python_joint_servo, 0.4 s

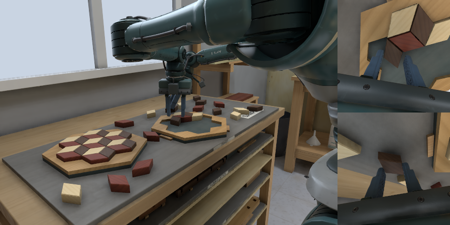R joints 80 10 -96 40 -75 57 -39, 658 -55 49, 20 39 -90, -89 46 0, 35. L joints 82 15 -95 76 84 -81 12, 511 39 63, 1 0 -100, -76 -65 0, 41. Torso joints 432. Base. Camera -160 575 314, 77 -58 -28, -61 -80 -2
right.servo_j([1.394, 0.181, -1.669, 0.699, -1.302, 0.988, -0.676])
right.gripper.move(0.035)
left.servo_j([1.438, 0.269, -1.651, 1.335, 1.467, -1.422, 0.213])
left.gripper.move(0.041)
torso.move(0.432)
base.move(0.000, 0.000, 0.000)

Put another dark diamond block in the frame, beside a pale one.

right.servo_j([1.460, 0.263, -1.640, 0.843, -1.275, 1.090, -0.775])
right.gripper.move(0.000)
left.servo_j([1.510, 0.446, -1.617, 1.528, 1.490, -1.407, 0.296])
left.gripper.move(0.051)
torso.move(0.431)
